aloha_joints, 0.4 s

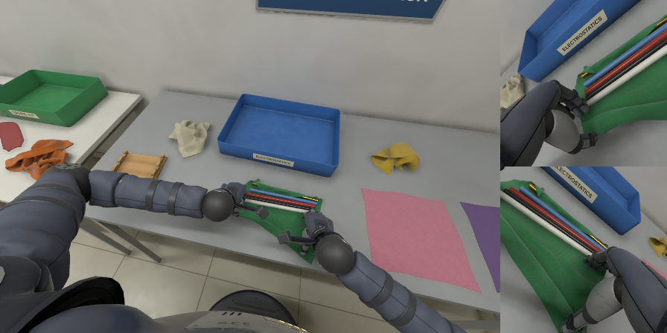R joints 6 35 -52 129 -6 -82 64, 372 -116 14, 2 5 -100, 100 -4 2, 96, tips 16 -12 123, 22 105 124, 4 106 125, -13 107 122, -28 104 102. L joints 54 41 -95 123 15 -79 89, 420 103 30, -1 0 -100, -100 5 1, 32, tips 15 -21 125, 21 -68 126, 4 -68 126, -12 -69 122, -28 -91 109. Torso joints 787. Base. Head 10 52. Camera 123 13 641, 61 11 -79, 17 -98 0
[0.948, 0.713, -1.660, 2.141, 0.259, -1.385, 1.556, 0.34, 0.015, -0.021, 0.125, 0.021, -0.068, 0.126, 0.004, -0.068, 0.126, -0.012, -0.069, 0.122, -0.028, -0.091, 0.109, 0.103, 0.616, -0.907, 2.243, -0.110, -1.431, 1.117, 1.00, 0.016, -0.012, 0.123, 0.022, 0.105, 0.124, 0.004, 0.106, 0.125, -0.013, 0.107, 0.122, -0.028, 0.104, 0.102, 0.787, 0.000, 0.000, 0.000, 0.175, 0.909]

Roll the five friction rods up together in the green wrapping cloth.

[0.952, 0.707, -1.653, 2.116, 0.269, -1.368, 1.545, 0.19, 0.015, -0.029, 0.124, 0.021, -0.061, 0.125, 0.004, -0.062, 0.126, -0.012, -0.063, 0.122, -0.028, -0.091, 0.109, 0.105, 0.615, -0.903, 2.234, -0.091, -1.431, 1.114, 1.00, 0.016, -0.012, 0.123, 0.022, 0.105, 0.124, 0.004, 0.104, 0.126, -0.013, 0.106, 0.122, -0.028, 0.104, 0.102, 0.786, 0.000, 0.000, 0.000, 0.177, 0.909]
